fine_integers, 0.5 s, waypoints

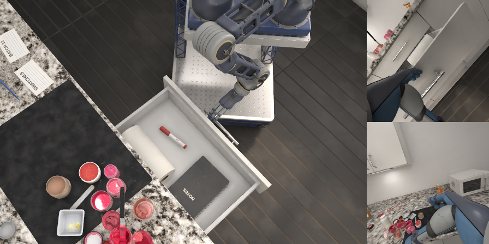R 438 -336 764, 85 26 -45, 30 -95 1, 81, tips 13 -10 103, 18 89 104, 3 90 105, -11 90 102. L 472 -53 63, 12 -13 -98, -70 70 -18, 81, tips 13 31 88, 18 -110 90, 3 -111 91, -10 -111 88. Camera 1027 -194 1340, -36 -1 -93, -7 100 2
43759,-33590,76446,-25234,-3962,-15608,8060,1251,-1033,10330,1776,8897,10428,329,8961,10529,-1056,8988,10219,47215,-5293,6330,-11706,28318,-2517,8060,1293,3126,8842,1796,-10984,8984,309,-11061,9110,-1043,-11113,8756

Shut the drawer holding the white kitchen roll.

43762,-33614,76400,-25226,-3967,-15625,8060,1251,-1032,10330,1776,8897,10428,329,8961,10529,-1056,8988,10219,47607,-5616,6058,-11704,28307,-2508,8060,1317,3161,8803,1785,-10969,8961,317,-11009,9136,-1034,-11095,8762
